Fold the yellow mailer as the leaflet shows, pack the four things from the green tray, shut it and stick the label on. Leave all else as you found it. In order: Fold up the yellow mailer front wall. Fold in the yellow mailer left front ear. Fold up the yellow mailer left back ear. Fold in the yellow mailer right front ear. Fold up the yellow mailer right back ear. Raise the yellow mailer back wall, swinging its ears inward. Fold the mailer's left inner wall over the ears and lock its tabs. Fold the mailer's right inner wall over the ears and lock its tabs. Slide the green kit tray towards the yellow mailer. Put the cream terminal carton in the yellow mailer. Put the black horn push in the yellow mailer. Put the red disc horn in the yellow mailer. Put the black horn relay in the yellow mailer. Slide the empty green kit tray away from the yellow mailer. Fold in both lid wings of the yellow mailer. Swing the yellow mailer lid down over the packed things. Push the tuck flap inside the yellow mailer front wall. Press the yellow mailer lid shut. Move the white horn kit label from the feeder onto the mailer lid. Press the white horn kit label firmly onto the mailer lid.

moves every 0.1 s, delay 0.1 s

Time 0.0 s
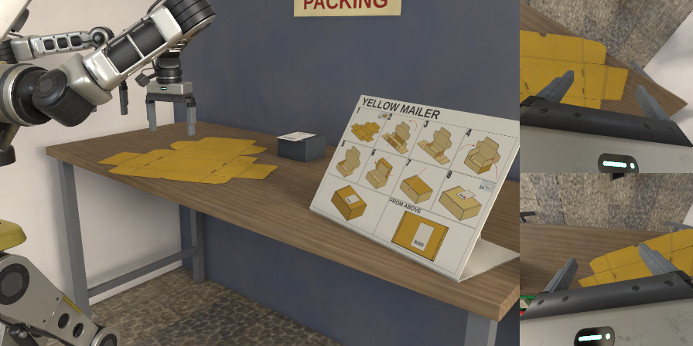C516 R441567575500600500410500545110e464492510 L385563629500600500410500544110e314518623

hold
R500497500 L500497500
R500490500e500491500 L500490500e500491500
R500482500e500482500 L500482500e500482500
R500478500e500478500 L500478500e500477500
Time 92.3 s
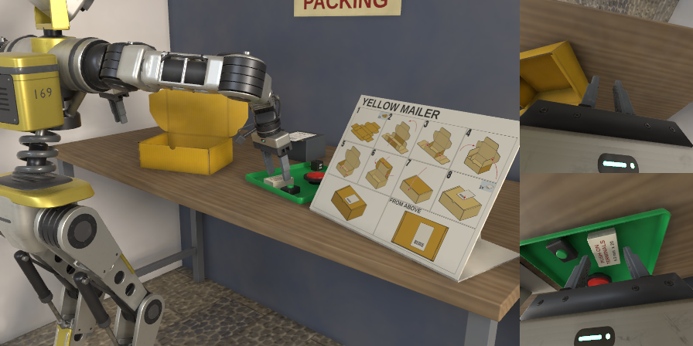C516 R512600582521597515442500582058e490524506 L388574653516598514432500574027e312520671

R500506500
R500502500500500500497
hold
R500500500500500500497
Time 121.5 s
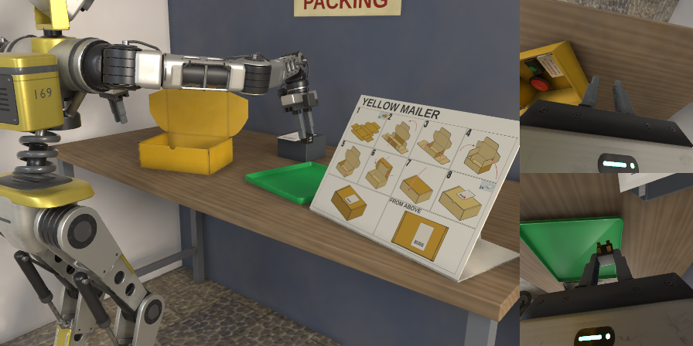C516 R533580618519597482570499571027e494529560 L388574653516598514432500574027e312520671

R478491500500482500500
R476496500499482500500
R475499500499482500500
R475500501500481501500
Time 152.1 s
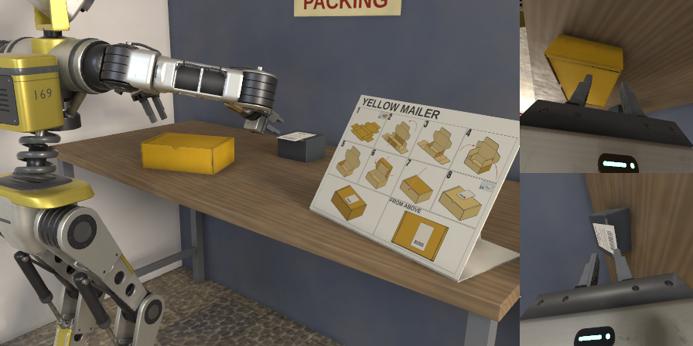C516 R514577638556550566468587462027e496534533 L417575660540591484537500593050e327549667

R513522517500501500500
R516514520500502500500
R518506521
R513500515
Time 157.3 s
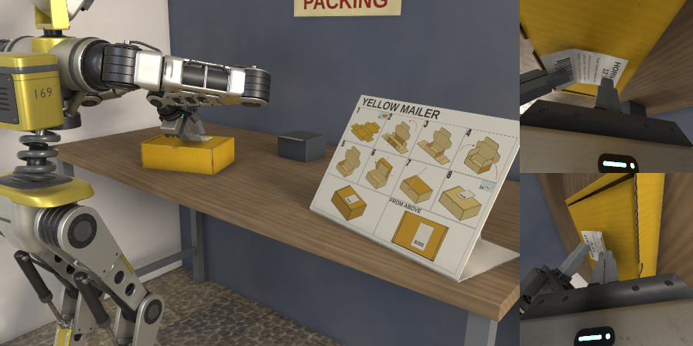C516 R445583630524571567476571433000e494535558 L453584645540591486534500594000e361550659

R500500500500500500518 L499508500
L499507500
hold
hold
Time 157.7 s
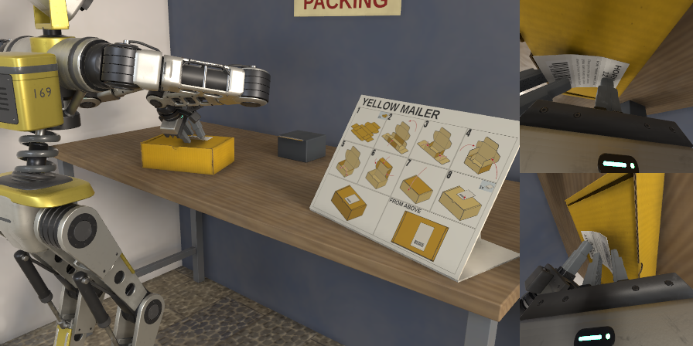C516 R445582630524571567476571434018e494535558 L453585645541590486534499594000e360552659

R500500500499500500500
R499497497495500502500
R498494493491500503500
R496490486487500505500
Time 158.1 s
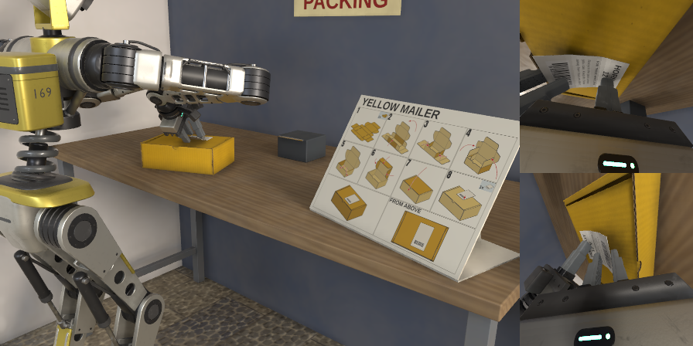C516 R444582629523574563475567430018e494535559 L453585645541590486534499594000e360552659

R497486481484500506506
R513482481486500505500
R531481484489500503513 L499506500
R543483487493500502500 L499499500
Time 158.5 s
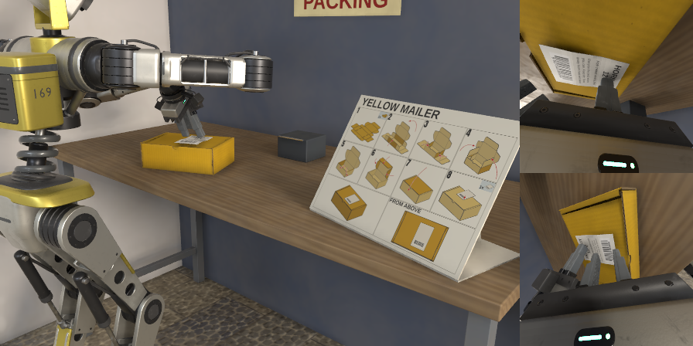C516 R447575622517587547471550418031e496527556 L453585645541590486534499594000e360552659

R548486489497500502508 L498492497
R550488490499500501500 L494490484
R550490491500500500507 L490494472
R546492493 L492505477
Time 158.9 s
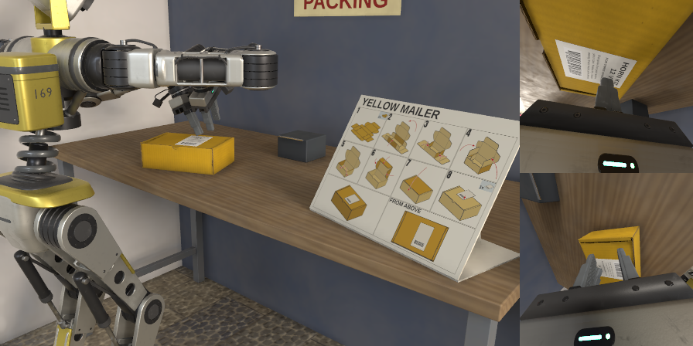C516 R465570617515589543470546416039e497522534 L452582642540590486534500594000e360551659

R541494495501500499504 L496511490
R530496498 L499512498
R520499500 L500507500
R510500501 L500498500
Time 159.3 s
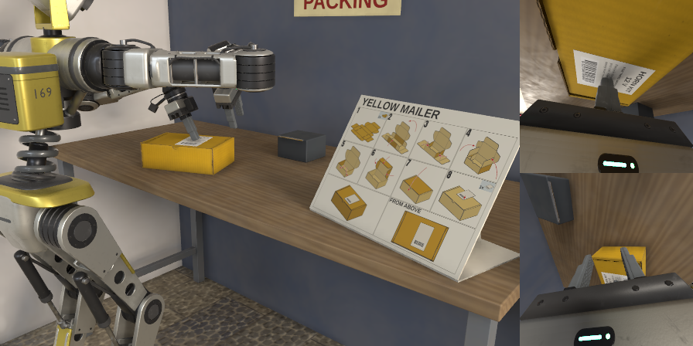C516 R482567615515588544470547417050e496522522 L449585635540590486534500594000e359554658

R504501501 L499491498
R501500501 L495490484e501495502
L490495472
L492504477
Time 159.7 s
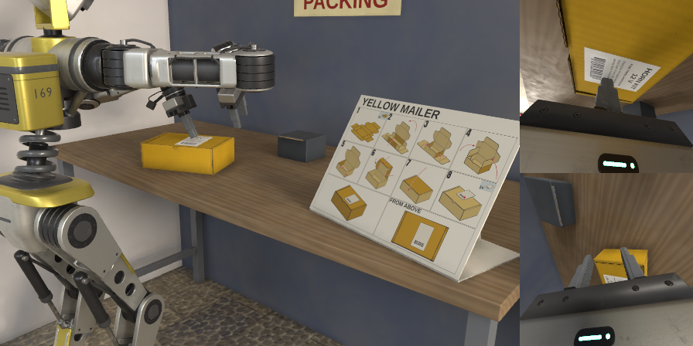C516 R485567615516588544470547417050e496522522 L448582631540591486534500594000e359553658

L496511490
L499511497
L500507500
L500495500
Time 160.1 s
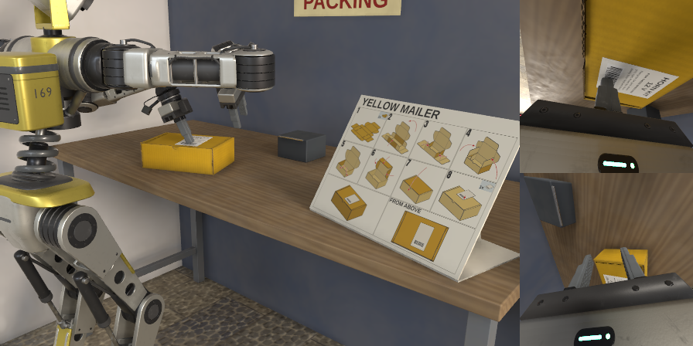C516 R485567615516588544470547417050e496522522 L446585627540590486534499594000e359555658

L499484500500500501510
L492470502500500500508
L482464505500500500517
L470471507
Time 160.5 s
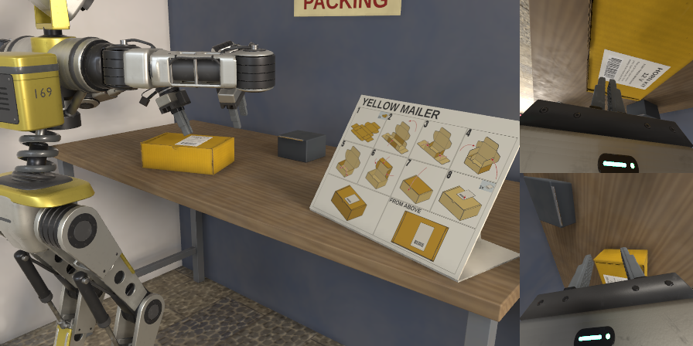C516 R485567615516588544470547417050e496522522 L444577627540591486534500594009e359552659

L461482507500500500523
L456490507
L456493506499500500511
L463495505
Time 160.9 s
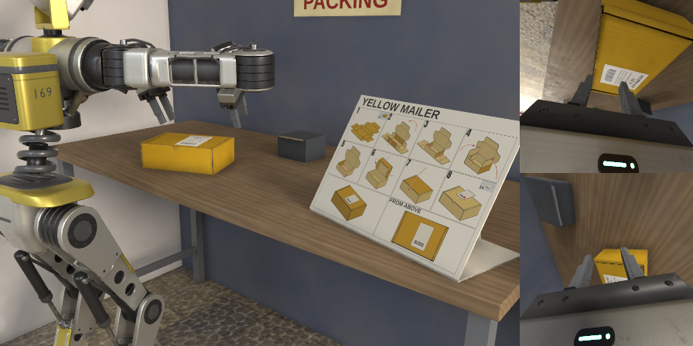C516 R485567615516588544470547417050e496522522 L427569630540590486534499594058e347550664

L472497504500500501500
L484498502
L492499501
L497500501
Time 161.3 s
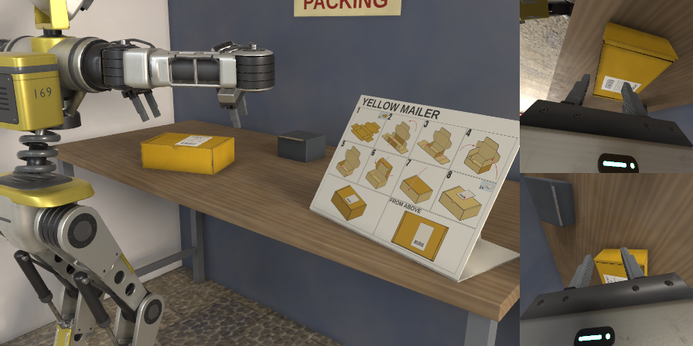C516 R485567615516588544470547417050e496522522 L417568632540591486534500594058e336550667

L499501501500500500503
hold
hold
hold
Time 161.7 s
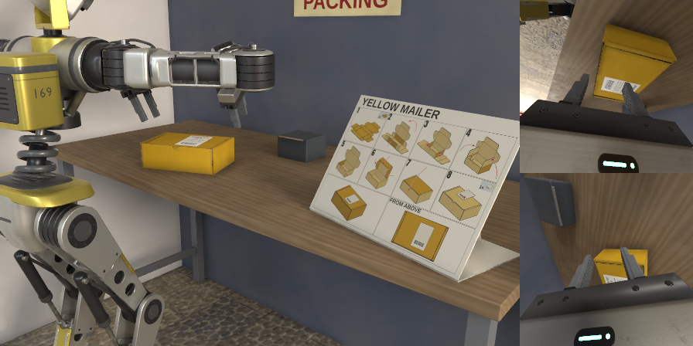C516 R485567615516588544470547417050e496522522 L416568632540591486534500594061e335550667

hold
hold
hold
hold
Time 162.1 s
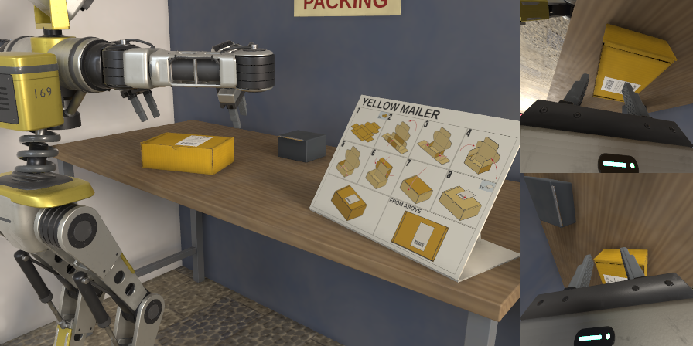C516 R485567615516588544470547417050e496522522 L416568632540591486534500594061e335550667

hold
hold
hold
hold
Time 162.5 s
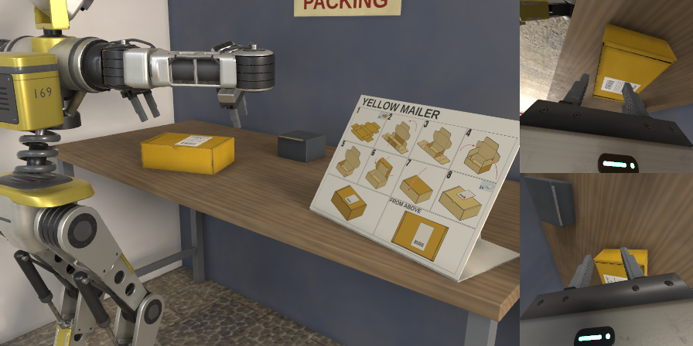C516 R485567615516588544470547417050e496522522 L416568632540591486534500594061e335550667

done
